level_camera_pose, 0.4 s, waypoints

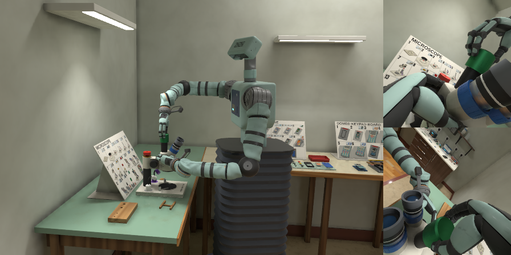R -135 334 1633, 0 100 2, -21 2 -98, 38, tips 12 14 104, 21 64 105, 5 64 105. L -116 441 1606, -1 13 99, 99 13 -1, 72, tips 12 4 105, 19 -83 106, 5 -79 107. Base. Camera 631, 0 17 98, 100 -2 0
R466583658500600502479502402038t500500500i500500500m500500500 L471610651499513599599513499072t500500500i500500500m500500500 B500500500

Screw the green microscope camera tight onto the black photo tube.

R466584658500600501413501450023t504539485i498479494m500480493 L471610651499513599599513499057t500471501i500512502m500519498
